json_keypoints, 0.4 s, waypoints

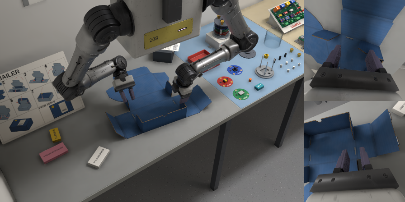R -106 -96 916, 75 -6 -65, -9 -100 0, 30. L -9 130 915, -26 2 -96, 96 -7 -26, 68. Base. Camera 1056 -610 2151, -62 34 -70, 50 87 -2
{"right": {"points": [-197.0, -88.3, 994.2, -104.3, -70.8, 915.9, -108.6, -120.7, 915.6]}, "left": {"points": [23.1, 127.4, 1031.2, 33.7, 126.9, 903.8, -50.7, 133.3, 927.0]}, "base": [0.0, 0.0, 0.000]}

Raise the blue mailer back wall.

{"right": {"points": [-260.2, -89.7, 979.6, -156.5, -73.3, 916.3, -160.8, -123.3, 916.2]}, "left": {"points": [25.1, 127.4, 1027.8, 34.4, 126.3, 900.3, -50.2, 134.1, 924.6]}, "base": [-0.1, 0.0, 0.000]}
